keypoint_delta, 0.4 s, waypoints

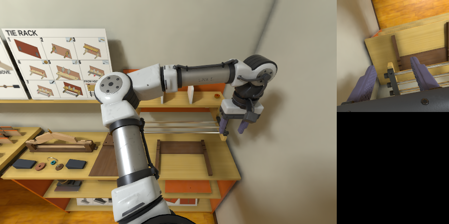R 230 355 333, 0 100 0, -100 0 1, 60. Base. Head 0 39. Camera 731, 0 63 78, 100 0 0

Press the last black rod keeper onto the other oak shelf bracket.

done
